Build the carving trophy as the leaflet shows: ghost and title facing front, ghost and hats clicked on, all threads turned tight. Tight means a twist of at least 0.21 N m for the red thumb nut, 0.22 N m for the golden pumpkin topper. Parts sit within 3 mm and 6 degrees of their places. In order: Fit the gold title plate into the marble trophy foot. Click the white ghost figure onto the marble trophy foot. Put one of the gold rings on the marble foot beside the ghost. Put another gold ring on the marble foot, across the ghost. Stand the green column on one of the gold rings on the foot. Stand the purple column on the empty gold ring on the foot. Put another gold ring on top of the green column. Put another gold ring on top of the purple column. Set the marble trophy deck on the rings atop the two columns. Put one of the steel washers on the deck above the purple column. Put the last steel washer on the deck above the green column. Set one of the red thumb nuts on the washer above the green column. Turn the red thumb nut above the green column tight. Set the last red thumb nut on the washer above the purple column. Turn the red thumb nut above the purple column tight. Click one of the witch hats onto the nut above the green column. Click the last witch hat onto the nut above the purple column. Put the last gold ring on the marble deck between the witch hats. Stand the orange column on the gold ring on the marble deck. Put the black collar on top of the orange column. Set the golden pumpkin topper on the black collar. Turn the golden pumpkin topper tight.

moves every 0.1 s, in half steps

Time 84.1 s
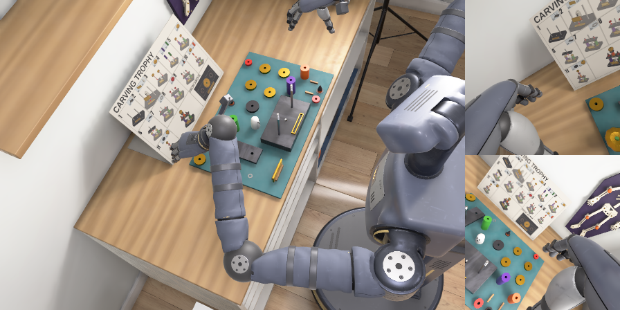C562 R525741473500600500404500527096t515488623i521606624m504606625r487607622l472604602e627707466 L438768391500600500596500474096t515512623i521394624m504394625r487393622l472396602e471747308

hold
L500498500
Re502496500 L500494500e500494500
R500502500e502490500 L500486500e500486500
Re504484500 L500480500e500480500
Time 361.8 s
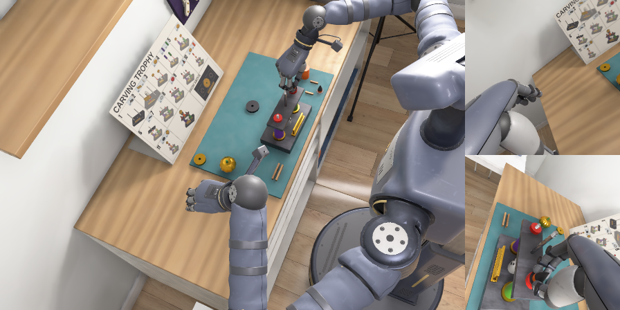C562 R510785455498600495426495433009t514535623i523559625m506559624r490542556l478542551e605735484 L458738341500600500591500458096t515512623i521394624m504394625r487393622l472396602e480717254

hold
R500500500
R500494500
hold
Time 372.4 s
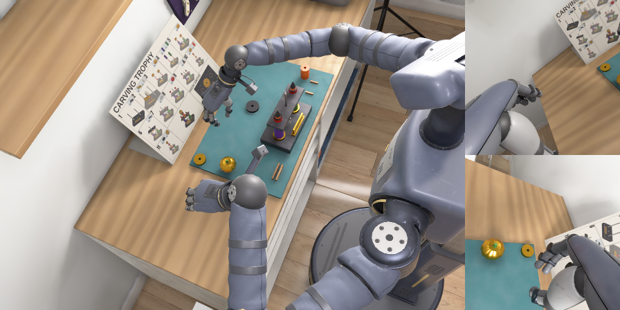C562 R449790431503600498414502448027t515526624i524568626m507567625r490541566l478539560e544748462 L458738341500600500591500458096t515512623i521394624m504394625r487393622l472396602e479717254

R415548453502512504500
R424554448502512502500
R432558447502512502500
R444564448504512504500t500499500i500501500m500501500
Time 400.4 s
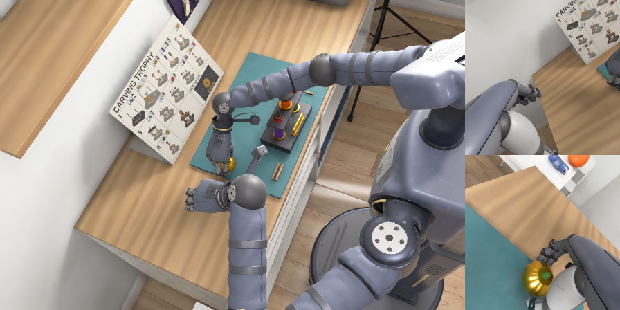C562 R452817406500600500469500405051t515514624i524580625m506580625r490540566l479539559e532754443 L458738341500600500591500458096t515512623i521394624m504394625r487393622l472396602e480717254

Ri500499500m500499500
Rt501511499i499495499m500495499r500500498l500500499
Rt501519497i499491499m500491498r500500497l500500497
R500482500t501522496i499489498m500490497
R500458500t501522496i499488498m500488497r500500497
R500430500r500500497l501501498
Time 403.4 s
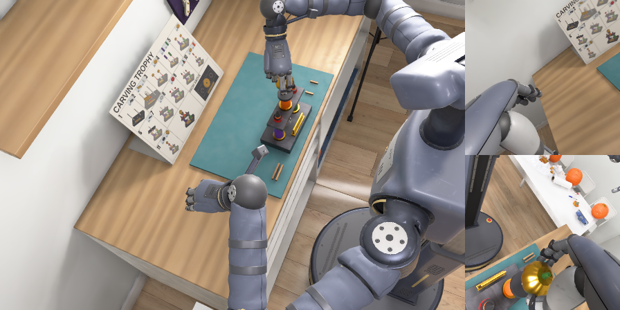C562 R503761442500600501504501400047t515516624i524578625m506578625r490543556l478541551e571733483 L458738341500600500591500458096t515512623i521394624m504394625r487393622l472396602e479717254

R500522498
R500520498e502500500
R500514500t500516497m501493499
R500508502
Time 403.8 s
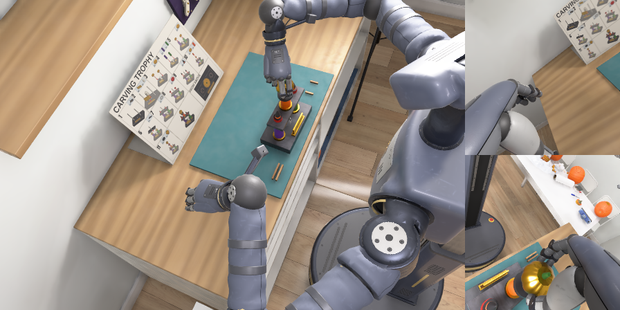C562 R503765442501600501504501400047t515516624i524578625m506578625r490543556l478541551e571734483 L458738341500600500591500458096t515512623i521394624m504394625r487393622l472396602e480717254

R500506500
R500502500502500500500
hold
R500502500
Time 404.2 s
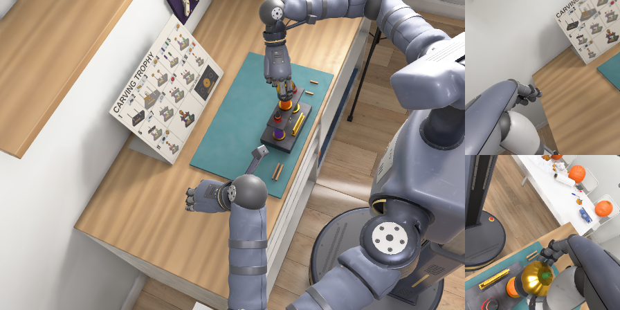C562 R503765442501600502504502400048t515516624i524578625m507578625r490543556l478541551e572734482 L458738341500600500591500458096t515512623i521394624m504394625r487393622l472396602e480717254

hold
R500502500500514500500
R500502500500532500500
R500502500500530500500
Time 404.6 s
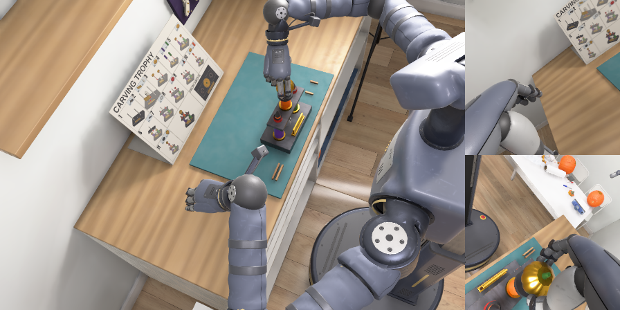C562 R503765442502600501489501401048t514516624i524578625m507578625r490543556l478541551e574734483 L458738341500600500591500458096t515512623i521394624m504394625r487393622l472396602e480717254

hold
R500502500500504500500
Rt503516498
R500500500
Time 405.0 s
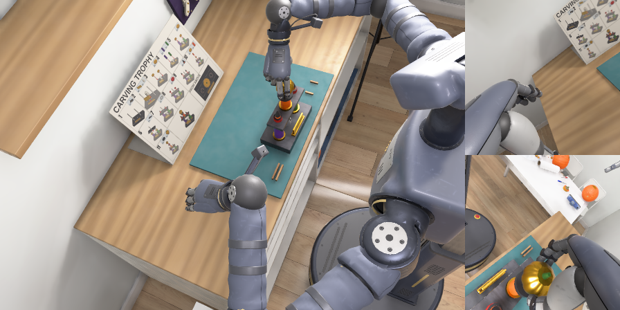C562 R503765442502600501486501401048t514515624i524578625m507578625r490543556l478541551e576734484 L458738341500600500591500458096t515512623i521394624m504394625r487393622l472396602e480717254

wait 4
R500500500
hold
hold
Rt504516497m499492498
Rt502510499i499495500m500495499
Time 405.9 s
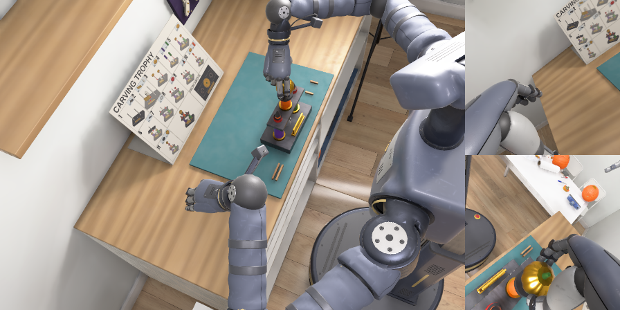C562 R503765442502600501486501401048t515515624i524578625m506578625r490543556l478541551e576734484 L458738341500600500591500458096t515512623i521394624m504394625r487393622l472396602e480717254

Rt500502500i500499500m500499500
Rt499499500i500501500m501501500
Rt499498500i500502500m500503500
Rt499497500i500504500m500504500
Rt500494500i500506500m500506500r500499501l500499501
Rt500495500i500504500m500504500r500499502l501498503
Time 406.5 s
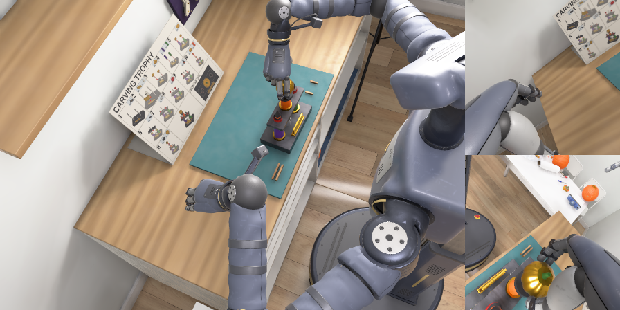C562 R503765442502600501486501401056t514511624i524583626m507583625r490543556l478541551e576734484 L458738341500600500591500458096t515512623i521394624m504394625r487393622l472396602e480717254

Rt501497500r500498506l500498505
R506500498r500499504
R522500498r500497504
R536500505r500498503l501500502
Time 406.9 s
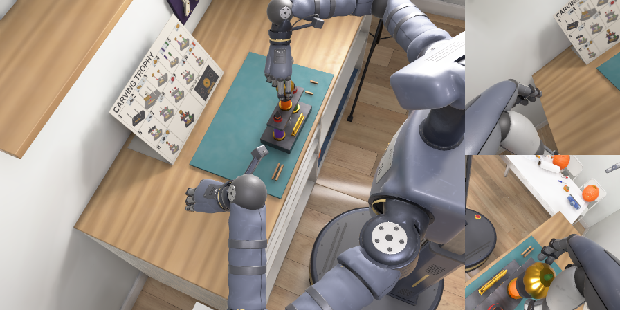C562 R505766442502600501486501401061t515508624i524584626m507585625r490541561l478539556e578734484 L458738341500600500591500458096t515512623i521394624m504394625r487393622l472396602e480717254

R538500525r500499503
R520500532r500500502l501500502
R477500508r500500502l500500502
R442502496m499494500r500500502
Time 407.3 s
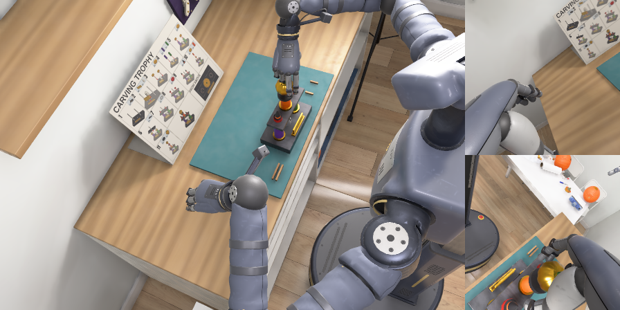C562 R508765445501600501486501401064t515508624i524584626m508591625r490539564l479539558e581733485 L458738341500600500591500458096t515512623i521394624m504394625r487393622l472396602e480717254

R431504517m498492500r500501501l500500502
R440504518i499499500m498492500r500501501
R460504469m499494499
R493504437t500501500i498492500m500500499
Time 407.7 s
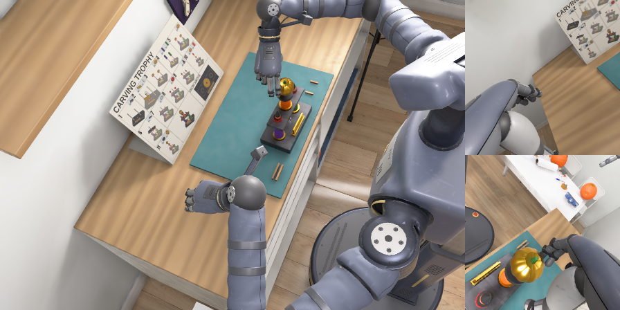C562 R496766443502600501486501401061t515508624i524586626m506582625r490540566l479539560e570735482 L457738341500600500591500458096t515512623i521394624m504394625r487393622l472396602e480717254

R533500466i500498500m501503500
R558498498e557490518
R567498485i501501500
R559498484500500500500t505504500i500501500
